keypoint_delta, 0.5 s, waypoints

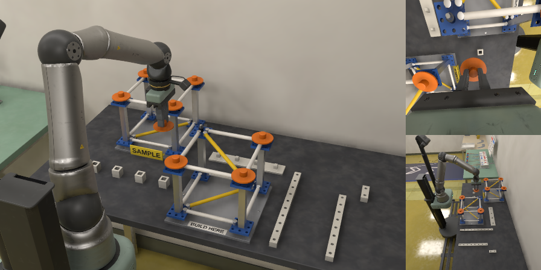R -141 797 1337, 0 100 0, -35 0 -94, 20. Base. Camera 1032, -1 54 84, 100 2 0

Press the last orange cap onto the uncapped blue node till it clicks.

R607471492493500481507500519
